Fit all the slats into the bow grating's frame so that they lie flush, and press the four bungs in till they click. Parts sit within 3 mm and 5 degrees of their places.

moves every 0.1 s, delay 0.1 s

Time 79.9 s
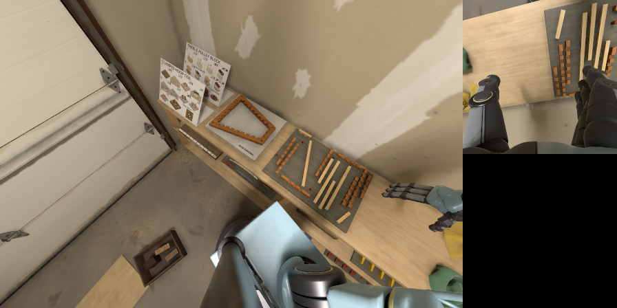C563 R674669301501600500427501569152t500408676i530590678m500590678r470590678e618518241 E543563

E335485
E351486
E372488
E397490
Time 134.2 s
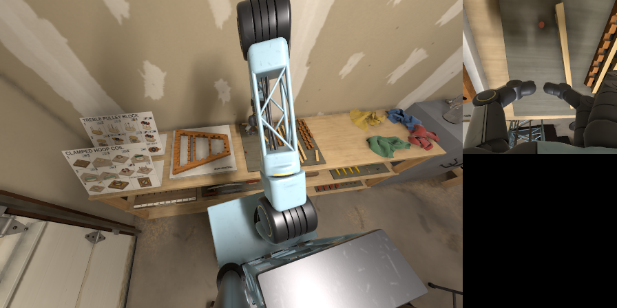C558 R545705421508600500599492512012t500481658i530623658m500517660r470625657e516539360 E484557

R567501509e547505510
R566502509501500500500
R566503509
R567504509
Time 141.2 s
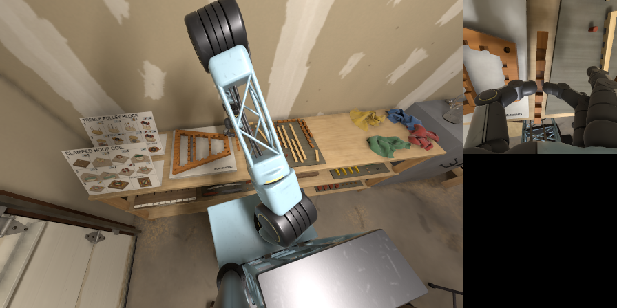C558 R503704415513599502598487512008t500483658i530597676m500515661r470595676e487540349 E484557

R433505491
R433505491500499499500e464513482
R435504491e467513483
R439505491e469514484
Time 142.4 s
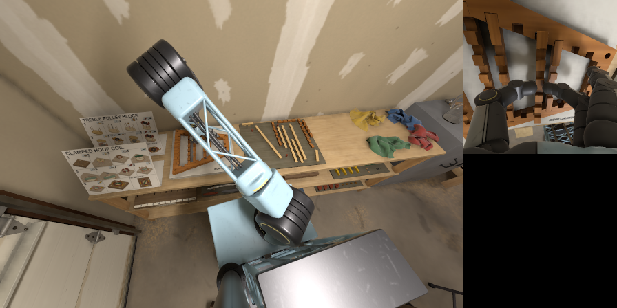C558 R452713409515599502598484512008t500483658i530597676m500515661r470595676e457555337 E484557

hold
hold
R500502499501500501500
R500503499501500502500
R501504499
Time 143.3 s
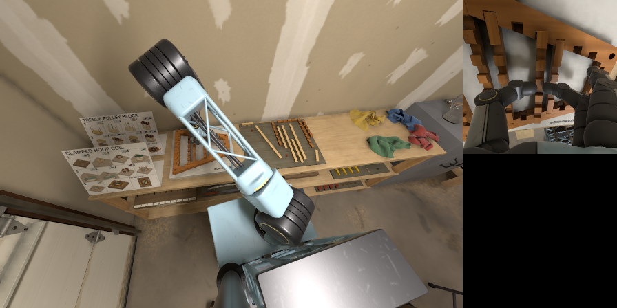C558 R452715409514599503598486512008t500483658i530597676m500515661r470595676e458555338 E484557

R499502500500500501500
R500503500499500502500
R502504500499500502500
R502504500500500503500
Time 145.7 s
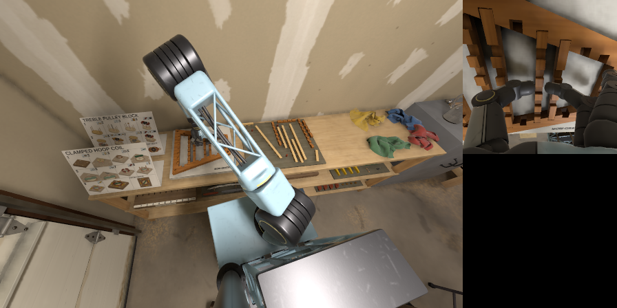C558 R452719409506600501599494513016t500479658i530621660m500518660r470621660e463555344 E484557

R503484501i500502498
R513476503
R527473505i500501499r500501499
R545480510
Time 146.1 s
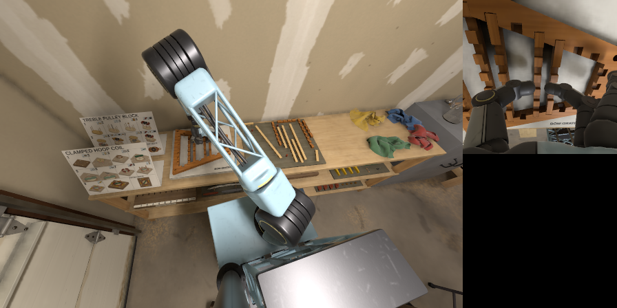C558 R454713409506600501599494513015t500480658i530624657m500518660r470624657e466551342 E484557

R559490512
R567496515500500499500e537489520
R568496514
R568495513
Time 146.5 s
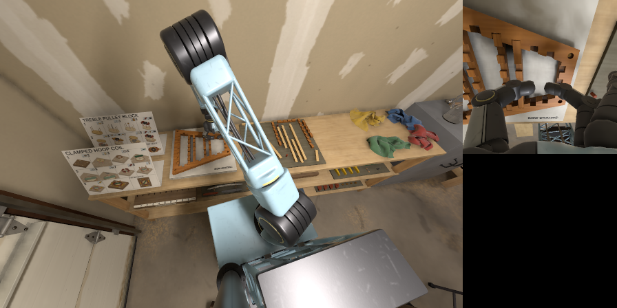C558 R480707414506600502599493513015t500479658i530624657m500518660r470624657e483543349 E484557

R568496514
R569497514500500499500
R569497514
R568497514
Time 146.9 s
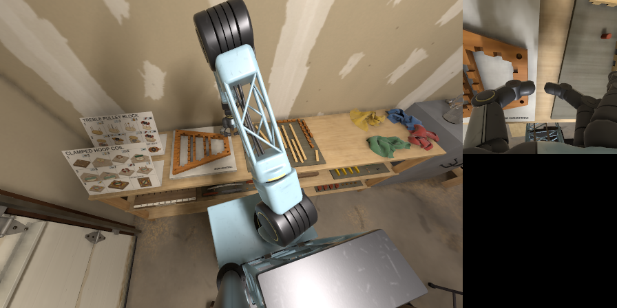C558 R505706419507600501599493513015t500479658i530624657m500518660r470624657e495541354 E484557

R568498514500500499500
R568498514
R568498514
R568499514
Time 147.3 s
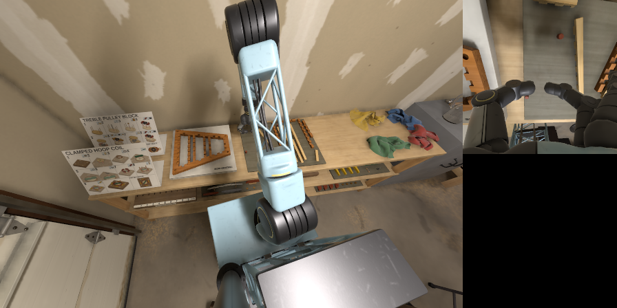C558 R533705424507600501599492513015t500479658i530624657m500518660r470624657e512540361 E484557

R568500514500500499500
R568500514
R568500513501500499500
R568501513
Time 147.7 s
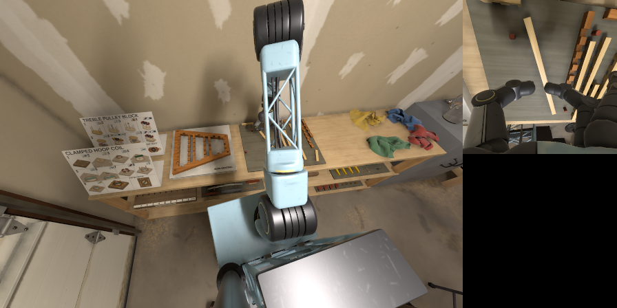C558 R565705430508600501599492514015t500479658i530624657m500518660r470624657e533544367 E484557

R568502514e542512510
R567503514500500499500e542515510
R568504514
R568505514501500499500
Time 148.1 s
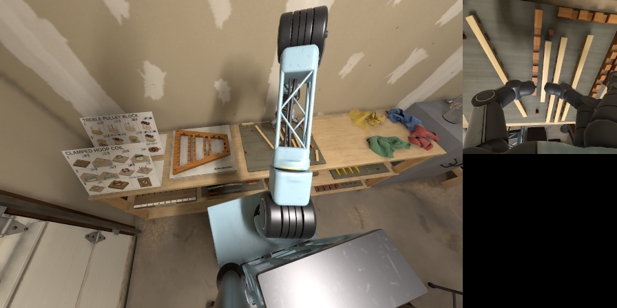C558 R590705435509600501599491514015t500479658i530624657m500518660r470624657e546548371 E484557

R568505514
R567504513
R566505513501500499500
R558508511
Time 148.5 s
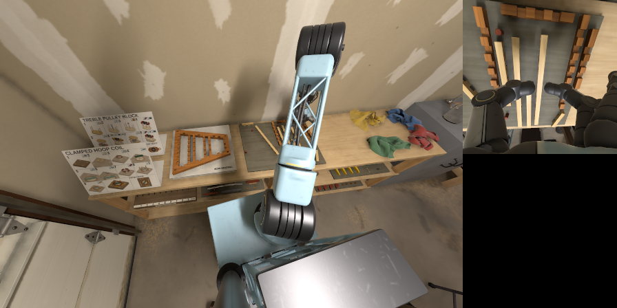C558 R618707440509600501599491514015t500479658i530624657m500518660r470624657e563557374 E484557

R546513509
R529520506
R515525504
R505523502
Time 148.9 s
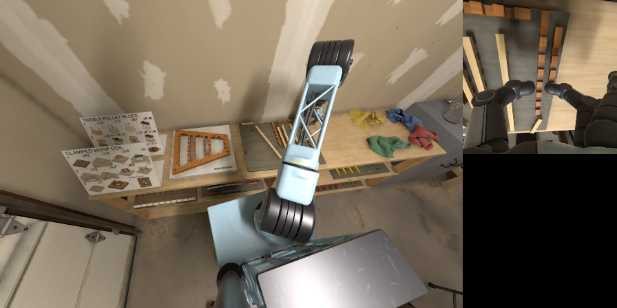C558 R638713444510600501599490514015t500479658i530624657m500518660r470625657e576568377 E484557

R501517500
R500508500
R500503500500500499500
hold
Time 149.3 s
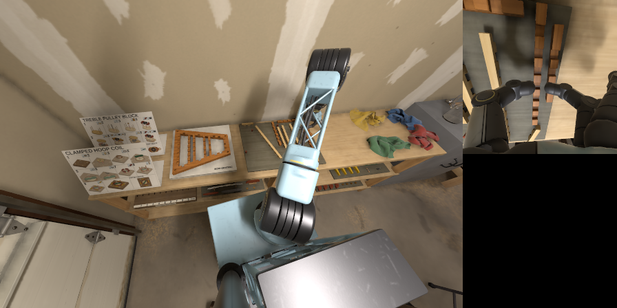C558 R640720444510599502599490514015t500479658i530624657m500518660r470625657e578573379 E484557

hold
hold
R499503499500501500500
R498507498
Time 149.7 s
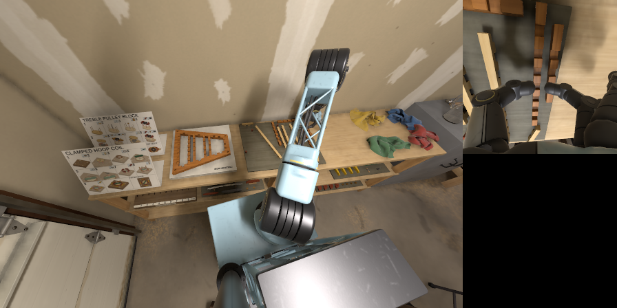C558 R640720444511599501598489514015t500479658i530624657m500518660r470625657e578573379 E484557

R497511497500501500500
R498511498
R499509499
R500506500
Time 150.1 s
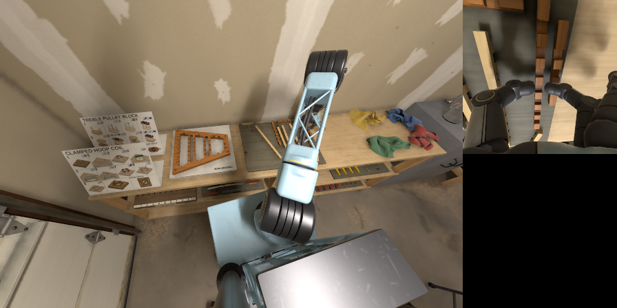C558 R639724444511599501599489512015t500479658i530624657m500518660r470625657e578575380 E484557

hold
hold
Rt500502500m500499500
Rt500505500m500495500
hold
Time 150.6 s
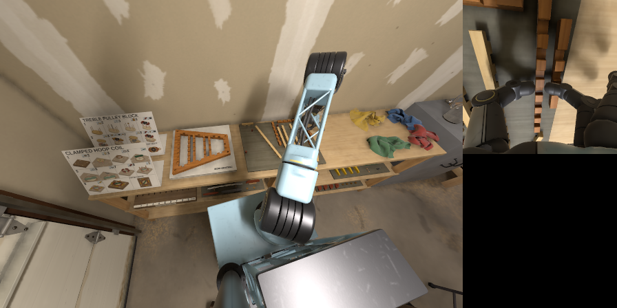C558 R639726444511599501599489512015t500480658i530624657m500518660r470625657e578576380 E484557

Rt500504500m500495500
Rt500500501m500499500
Rt500500499i500499501m500497498r500499501
Rt500502498i500496503m500494497r500495504
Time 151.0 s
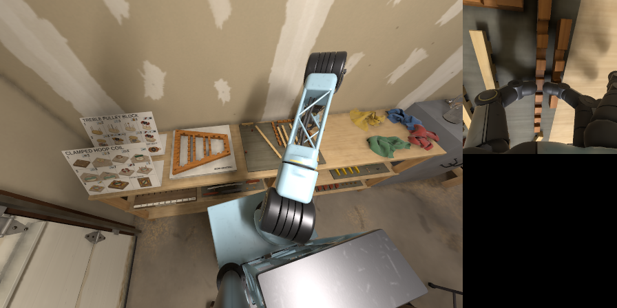C558 R639725444511599501599489512009t500483658i530624657m500515661r470625657e578576380 E484557

Rt500504497i500493506m500492496r500493506
Ri500492506m500493496r500492506
Ri500492506m500492496r500492506
Ri500492506r500492506
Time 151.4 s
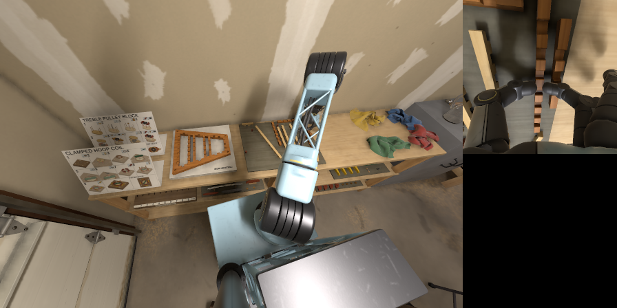C558 R639726444511599501599489512009t500483658i530617662m500514660r470617663e578576380 E484557

Ri500492505r500492505
Ri500492505r500492505
R500499500i500492505r500492505
R500492500i500493504r500492504
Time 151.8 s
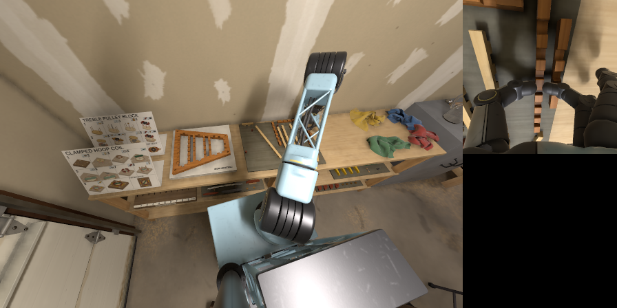C558 R639726444511599501599489512009t500482658i530608668m500514660r470608669e578576380 E484557

R500484500i500494504r500492504
R498472500i500494504r500493504
R495464499i500494503
R484463497i500493504r500496503
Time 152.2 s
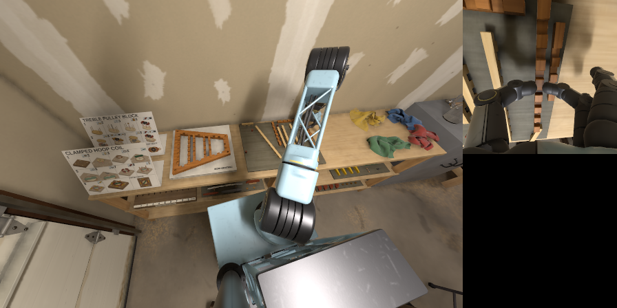C558 R639718444511599502599489512009t500482658i530601673m500514660r470599674e577572379 E484557

R470469494r500496502
R453480491
R441489489500500499500
R434495488
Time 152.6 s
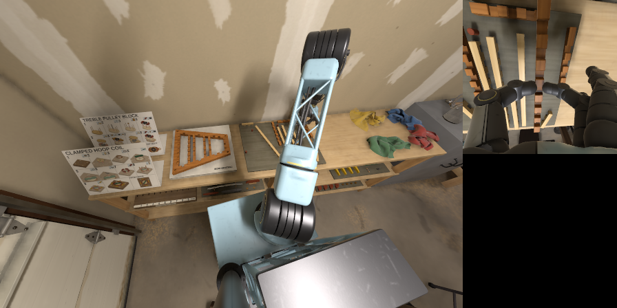C558 R624707441511599502599489512009t500482658i530595676m500514660r470595676e567559375 E484557

R432496488
R433497487
R434497487499500500500
R434497487e459485491
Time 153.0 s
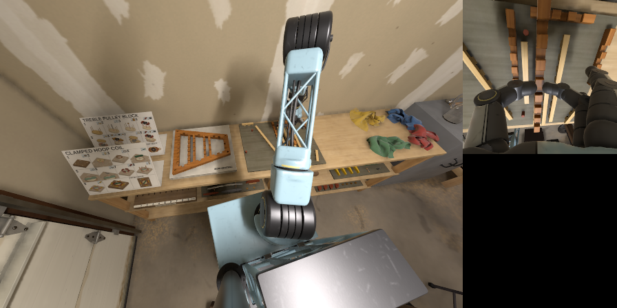C558 R597705436512599503599488512009t500482658i530595676m500514660r470595676e549550372 E484557

R433497487e459487490
R433497487499500500500e457488489
R433498487499500499500e456491489
R433498488e456492487
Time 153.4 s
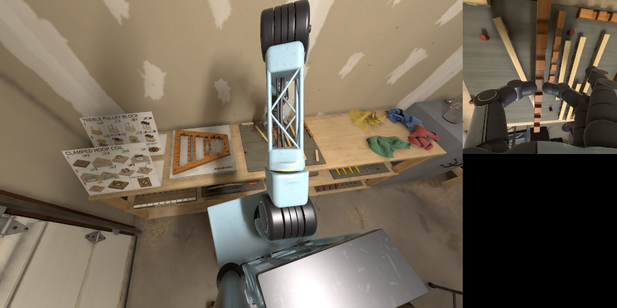C558 R569704431512599502598487512009t500482658i530595676m500514660r470595676e531544368 E484557

R434498487
R434498487
R433498487
R433499488500500499500
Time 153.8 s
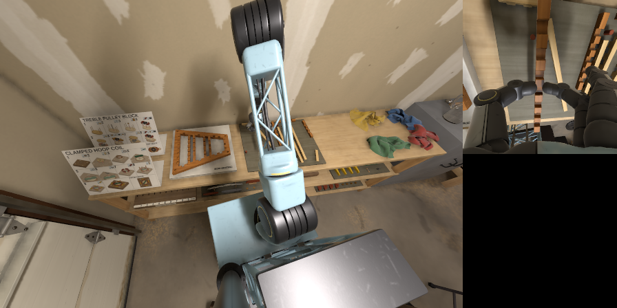C558 R541703426513599502598487512009t500482658i530595676m500514660r470595676e513541362 E484557

R434500488
R433500487
R433500487
R434500487
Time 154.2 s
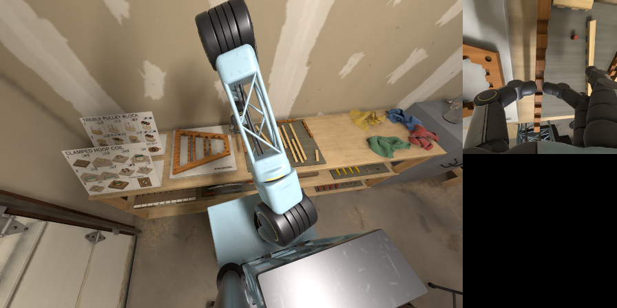C558 R513703421514599502598486512009t500482658i530595676m500514660r470595676e494541354 E484557

R434501488
R434502487
R433503487499500499500
R433503487
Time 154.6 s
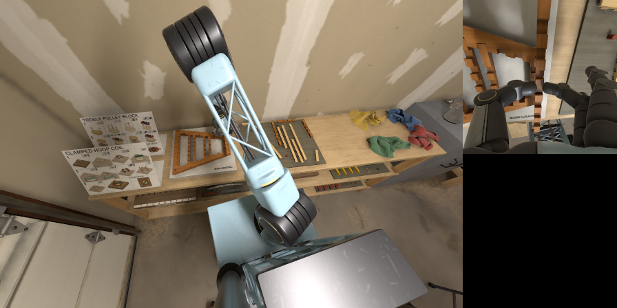C558 R485704416514599502598486512009t500482658i530595676m500514660r470595676e478543346 E484557

R433503487
R435503487
R435504488500499500500
R434504488e472515483
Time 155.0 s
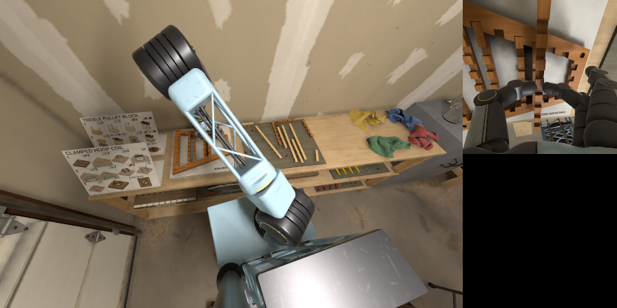C558 R457705411515599502598485512009t500482658i530595676m500514660r470595676e463549337 E484557

R434504487e473516484
R435503487e474518484
R438504488500500500500e475520485
R449507490e479520490
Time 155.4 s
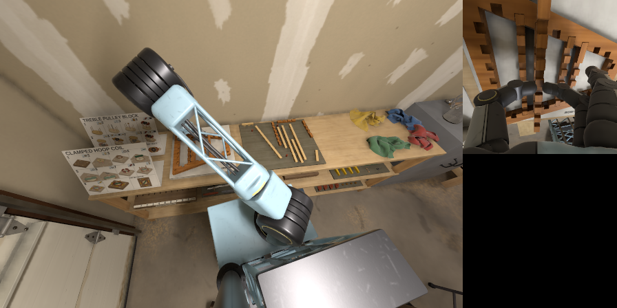C558 R430707407516599502598484512009t500482658i530595676m500514660r470595676e451556330 E484557

R462510493e484517494
R480513496e490514499
R492513499e495510502
R499508500e499504503
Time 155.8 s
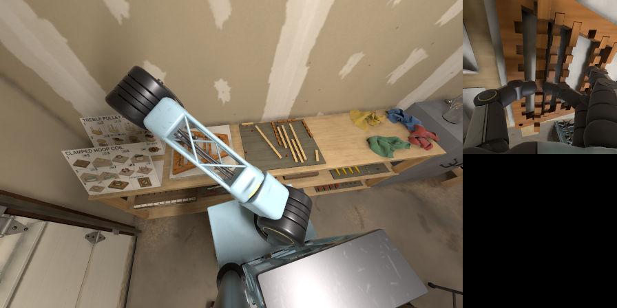C558 R416711404516599502598484512009t500482658i530595676m500514660r470595676e444564327 E484557

Re500500501
hold
hold
hold
hold
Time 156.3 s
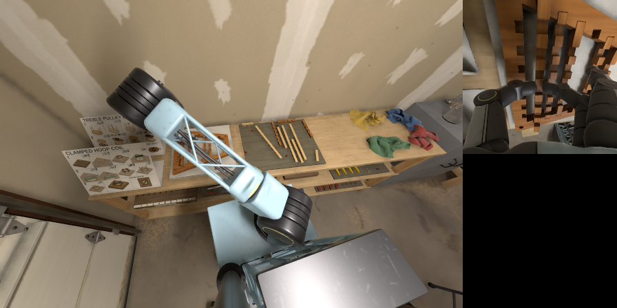C558 R416713404516599502598484512009t500482658i530595676m500514660r470595676e443565328 E484557

R500501500501500499500
R500503500
R500505499501500499500
R501505500
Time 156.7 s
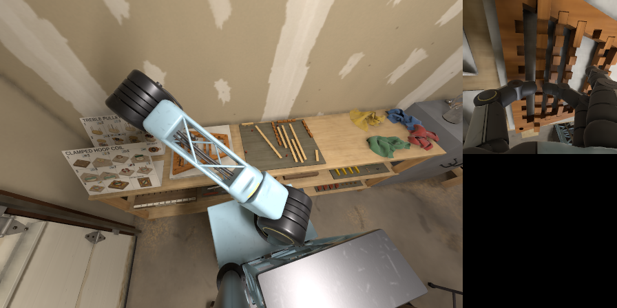C558 R416713404517599503598483512009t500482658i530595676m500514660r470595676e442566327 E484557

R501504500
R500503500
R500503500
R499502500
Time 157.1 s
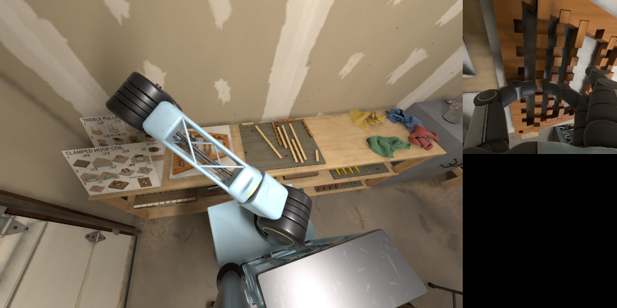C558 R416715404517598503598483512009t500482658i530595676m500514660r470595676e441567327 E484557

R499502500500500501500
R500503500500500503500
R502504500499500505500
R502505500499500506500
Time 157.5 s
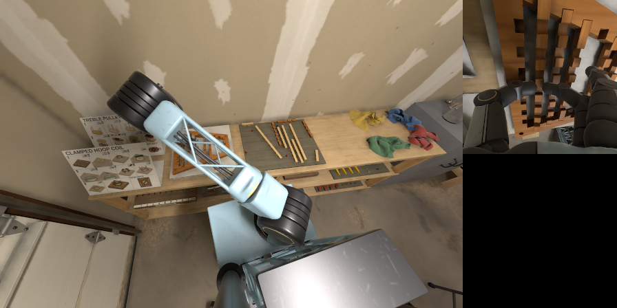C558 R416717404515599503598485512009t500482658i530595676m500514660r470595676e442567328 E484557

R502505501499500506500
R502505500499500506500
R501504500499500504500
R501501500500500502500
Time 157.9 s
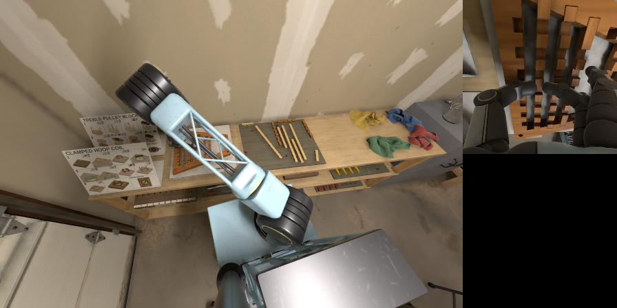C558 R416719404506600501599494512009t500482658i530595676m500514660r470595676e447565333 E484557

R500500500500500501500
hold
hold
hold
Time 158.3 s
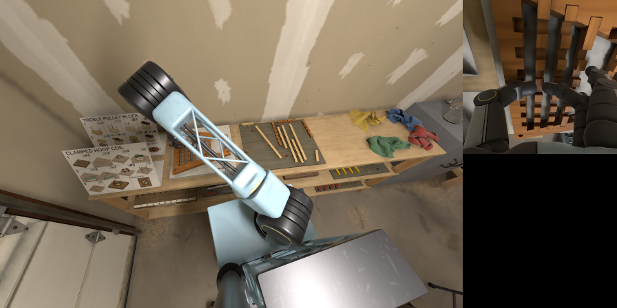C558 R416719404505600501599495512009t500482658i530595676m500514660r470595676e447564334 E484557

Rt500504498m500494498
Rt500501499m500498499
Rt500499500m500501500
hold
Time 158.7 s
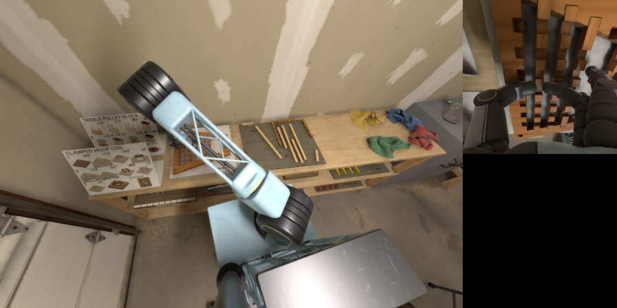C558 R416719404505600501599495512009t500482658i530595676m500514660r470595676e447564334 E484557

Rt500498500
Rt500498500m500502500
Rt500497500m500503500
Rt500497500m500502500
R500499500
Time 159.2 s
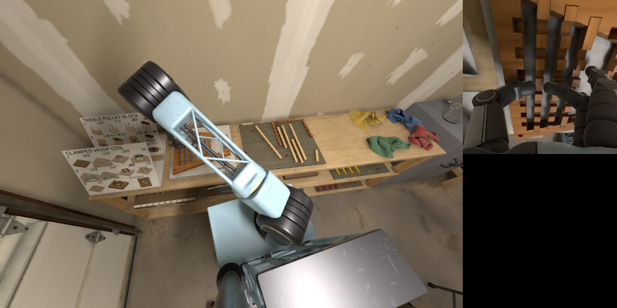C558 R416719404505600501599495512013t500480657i530595676m500517660r470595676e447564334 E484557

R500493500t500497501
R502485500t500499501i500502499m500501500r500502499
R511476502t500501500i500515492r500515492
R523473505t500501500i500519489r500517491
